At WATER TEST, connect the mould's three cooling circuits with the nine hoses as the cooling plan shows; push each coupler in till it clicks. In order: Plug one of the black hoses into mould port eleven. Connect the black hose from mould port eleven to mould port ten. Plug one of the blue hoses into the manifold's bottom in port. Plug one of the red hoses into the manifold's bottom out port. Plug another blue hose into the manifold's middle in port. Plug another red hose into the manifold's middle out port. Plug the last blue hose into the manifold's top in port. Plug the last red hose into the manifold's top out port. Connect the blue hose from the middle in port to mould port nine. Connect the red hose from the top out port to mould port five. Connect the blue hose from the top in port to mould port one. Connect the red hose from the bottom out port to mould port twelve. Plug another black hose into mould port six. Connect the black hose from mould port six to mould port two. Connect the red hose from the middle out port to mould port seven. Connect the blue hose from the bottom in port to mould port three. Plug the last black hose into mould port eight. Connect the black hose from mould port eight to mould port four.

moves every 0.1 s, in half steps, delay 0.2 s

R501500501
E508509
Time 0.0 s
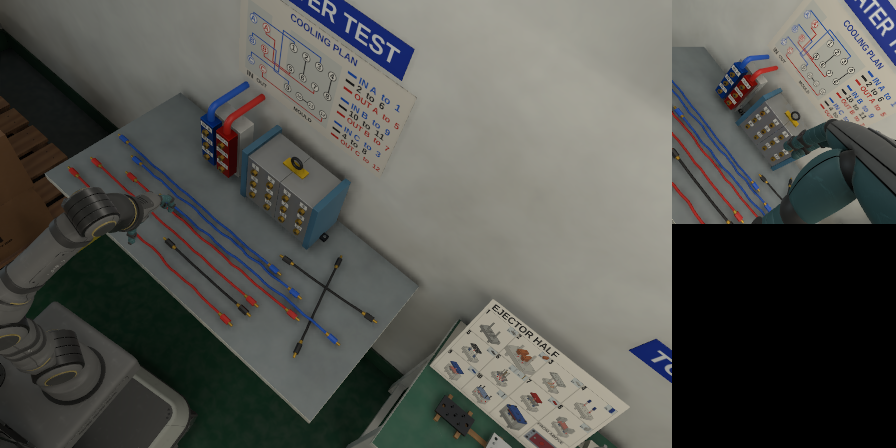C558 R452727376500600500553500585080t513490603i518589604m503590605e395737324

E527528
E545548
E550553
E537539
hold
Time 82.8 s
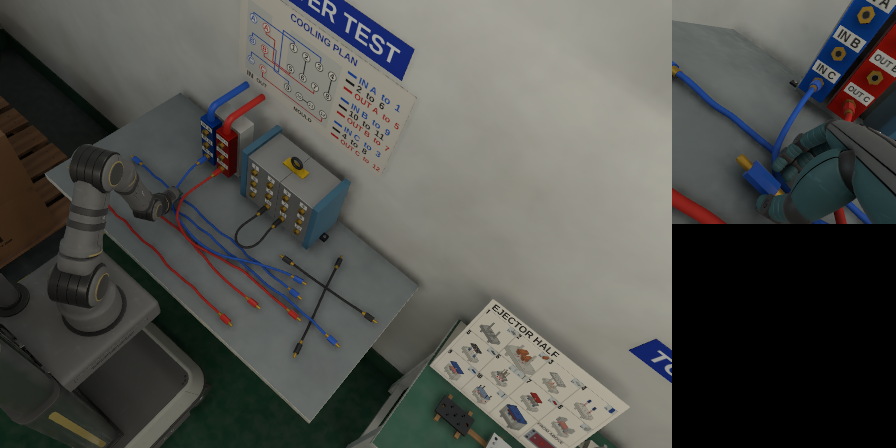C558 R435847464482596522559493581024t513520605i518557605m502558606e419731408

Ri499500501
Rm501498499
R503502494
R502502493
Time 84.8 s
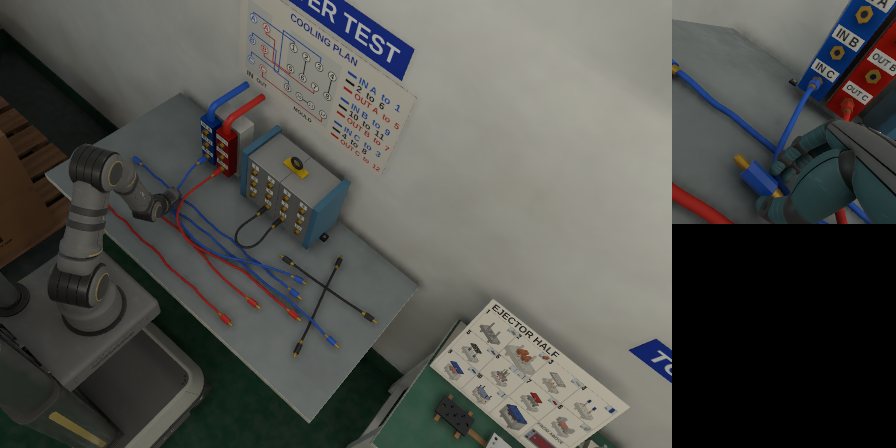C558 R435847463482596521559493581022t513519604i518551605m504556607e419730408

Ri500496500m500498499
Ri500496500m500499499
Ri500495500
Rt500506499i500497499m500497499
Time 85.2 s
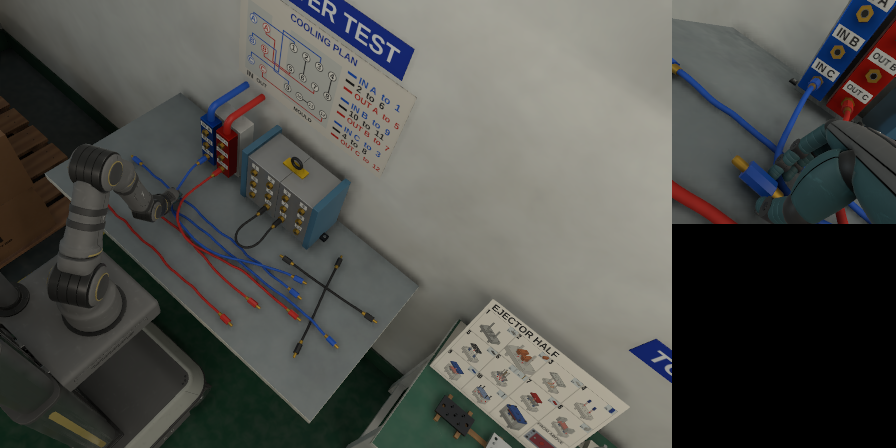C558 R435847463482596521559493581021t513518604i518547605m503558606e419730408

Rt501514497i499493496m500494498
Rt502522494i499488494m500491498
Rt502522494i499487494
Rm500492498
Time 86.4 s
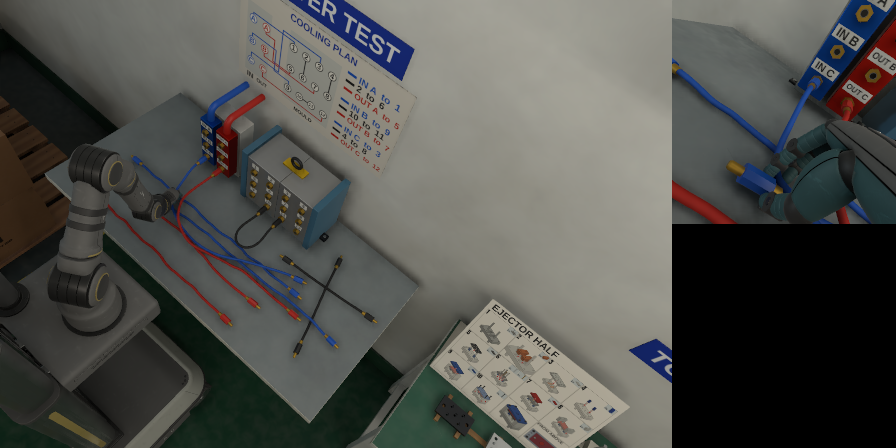C558 R435847463482596521559493580015t512523604i523545605m503556605e419730407

Rt502507499i495501499m501498500
Rt501500500i496511500m501501500
Rt501498500i499511499m500502500
Ri499511499
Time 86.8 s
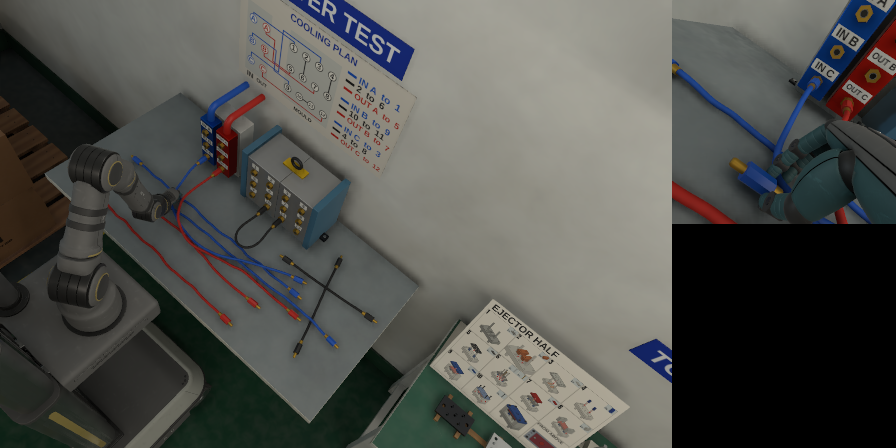C558 R435847463482596521559493580018t513523604i518549605m503557605e419730407

Ri499509500
Ri499508501
R501498501
R503482500500502500500m501497499
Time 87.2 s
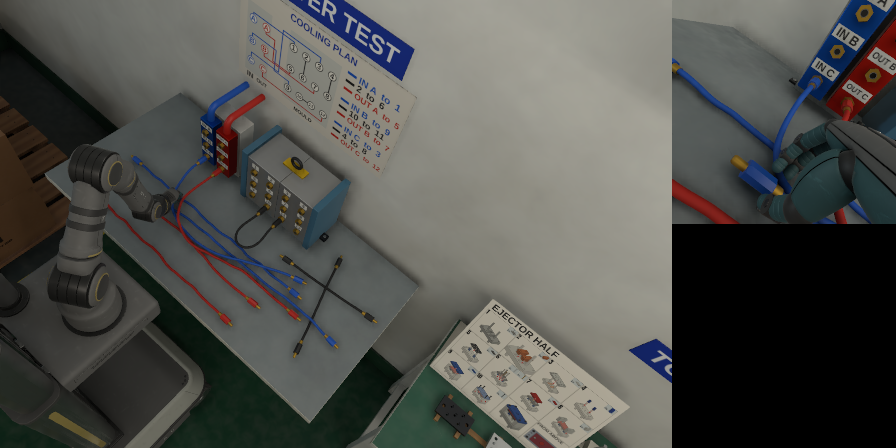C558 R435847462482596521559493581025t513521604i517556604m503560605e419730407

R504460499500504500500i500506501m501496499
R509446492500514500500m501495499
R514442486500524500500
R519458482500526500500i500507502m501494499
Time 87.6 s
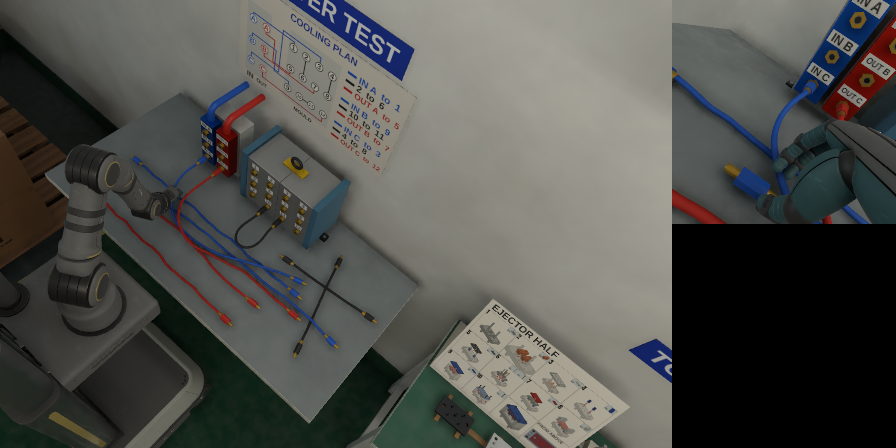C558 R436841462483596521561493579025t513521604i518557604m503561606e418726403

R522474482500522500500m501493499
R517490486
R510496493m501492498
hold
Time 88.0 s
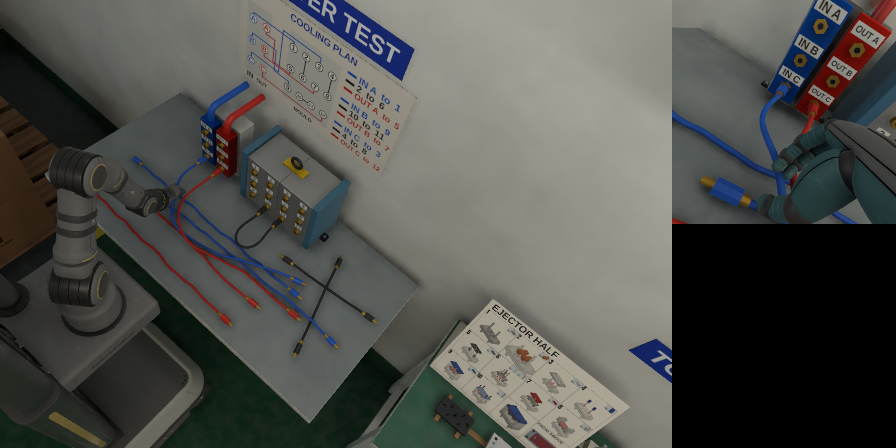C558 R439836459486596524571493570025t513521604i518556605m503560606e414722398

Ri500508501m501492497
R503500500m501492497
R501500501
R486508514500490500500i500509502m500491497
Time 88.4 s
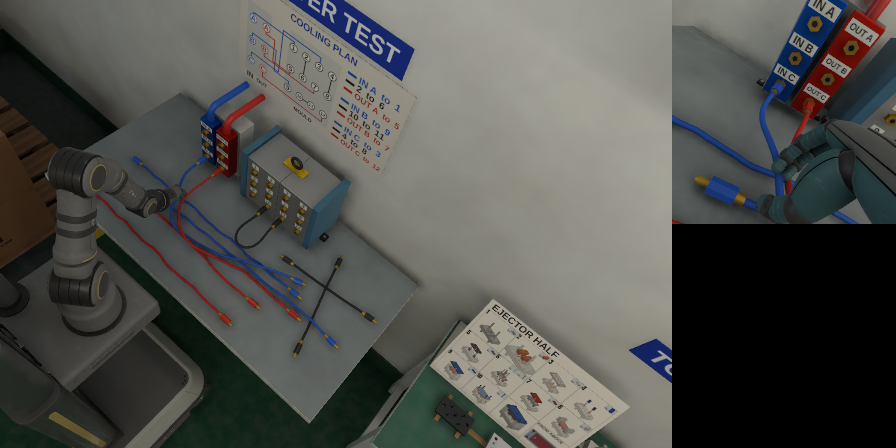C558 R439836459486596524571493570024t513521604i518556605m504559606e414722398

R468516528500480500500i500510502
R462528533500474500500m500491496
R467536529500474500500i500511501
R480538516501480501500m501491496
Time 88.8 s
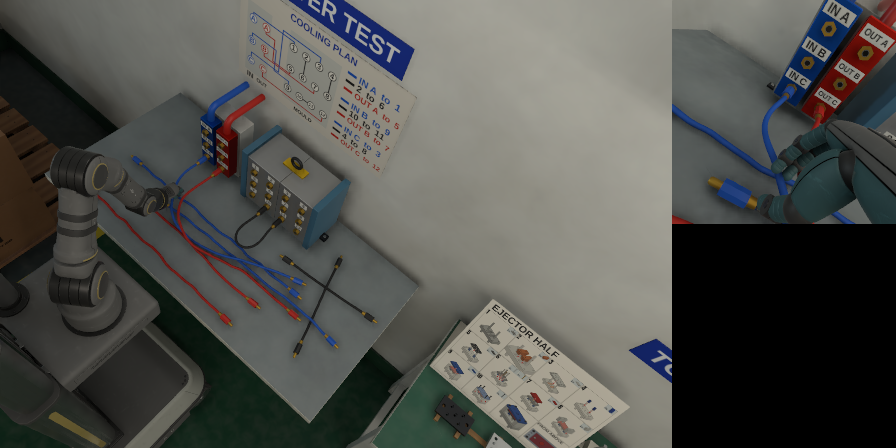C558 R435838463484596522565493576024t513521604i518555605m503559606e415724401

R491538508i500512501m501491496
R499532501m501491496
R501526499i500513501
R504518496i500511501m501491497
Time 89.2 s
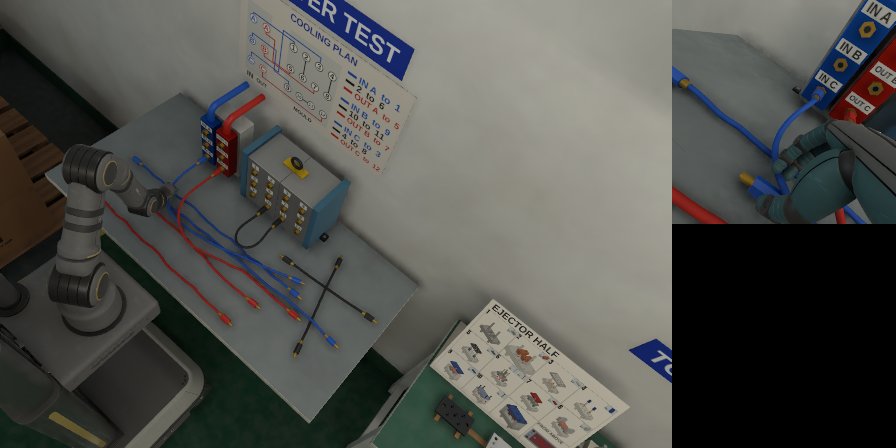C558 R432845465482596521558493581024t513521604i517557605m504557605e417729407

R510512490
R513508488
R514506486497500500500i500509501
R512504489t500501500i500508501m500491497
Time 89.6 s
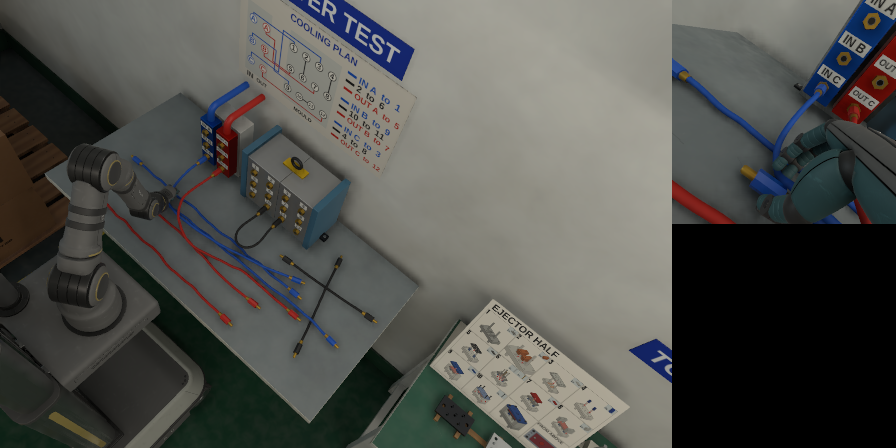C558 R433847464482596522558493581026t513520604i518559605m504558605e419730408

hold
Rt499502500i499507501m499491497
Ri499506501
Ri499505501m500491497
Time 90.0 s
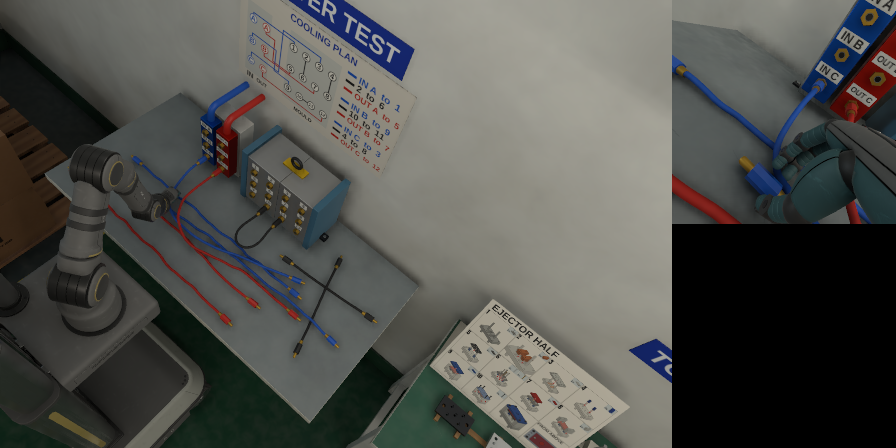C558 R434847463482596521557493582026t513520604i519560606m504558605e419730408

Rt499502500
Ri499504501
Rt498503500i498504501
hold
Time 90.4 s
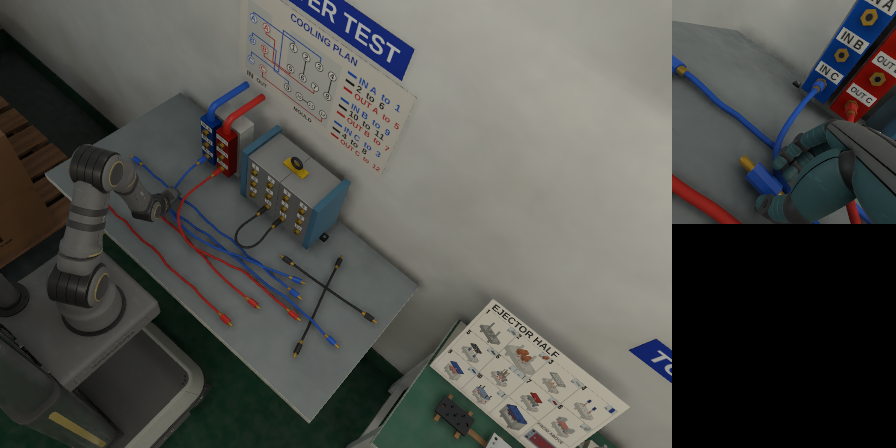C558 R434847463482596521557493582026t513520605i518560606m503557605e419730408

Ri498503500
R506502492
R506502489t499504499
R506502486i498502500
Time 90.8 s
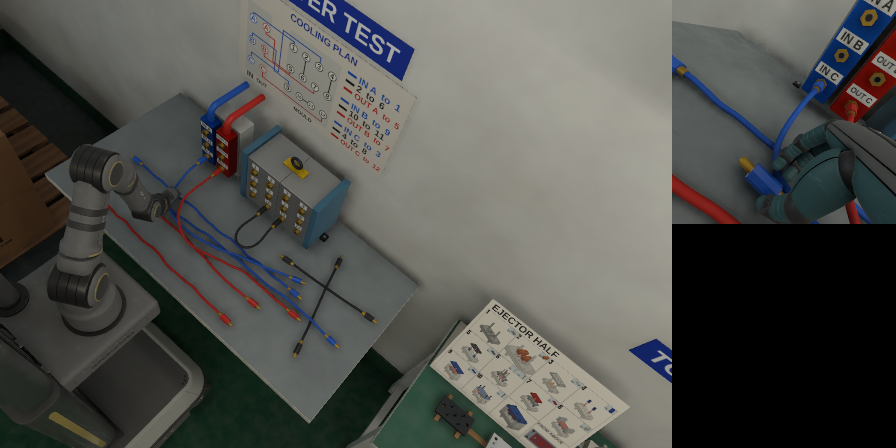C558 R434847463482596521557493582025t513520605i518560606m503557605e419730408

R505502487
Ri499501500m500493497
Ri499500500
R500502494
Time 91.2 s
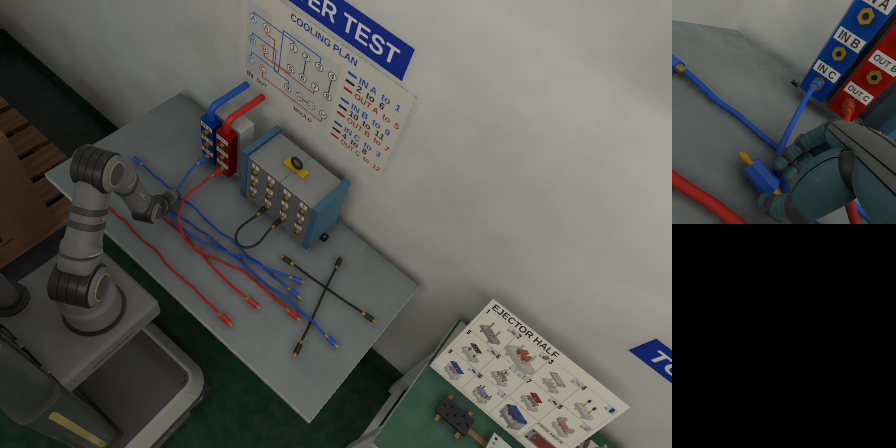C558 R435847462482596521557493582023t512523604i517560606m503556605e420730407

Rt500501500m501495499
Rt501499500i500499500
Rt501500500m501496499
Rt501500500i501494500m501500500
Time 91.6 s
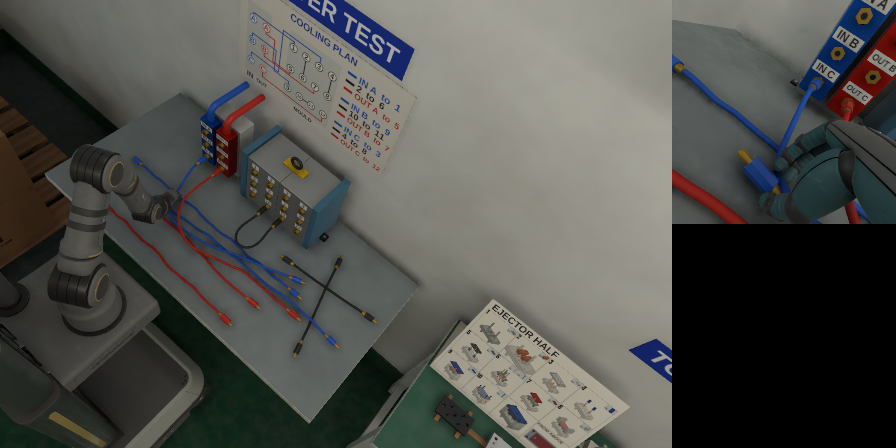C558 R435847462482596521558493581022t512523604i517560606m503555605e420730407

Rt501500500m500501500
Ri500493499m500501500
Rt500501500i499495499
Rt501507499i499491498m500498500
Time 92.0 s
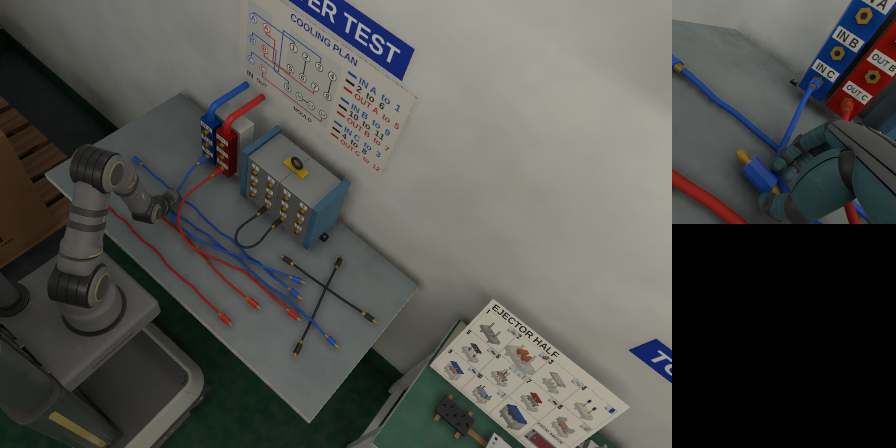C558 R435847462482596521558493581022t513522604i518559606m504556605e420730407

Rt501515496i499487496m500495499
Rt502521493i499482494m500493498
Rt502519493i499482494m500493497
hold
